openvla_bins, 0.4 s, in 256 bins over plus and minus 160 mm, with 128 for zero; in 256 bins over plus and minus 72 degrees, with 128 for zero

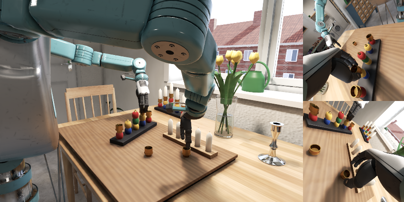R 123 138 691, 0 97 22, 4 -22 97, 52, tips 15 13 124, 24 80 125, 7 81 125. L -44 39 935, 0 98 22, -31 -20 93, 22, tips 15 -29 124, 24 -65 125, 7 -66 125. Base. Camera 374, 0 -97 -23

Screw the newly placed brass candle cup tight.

128 128 128 128 128 128 138 128 128 128 128 128 128 128 128 128 128 129 128 129 119 126 53 130 135 130 129 124 129 128 125 129 128 128 128
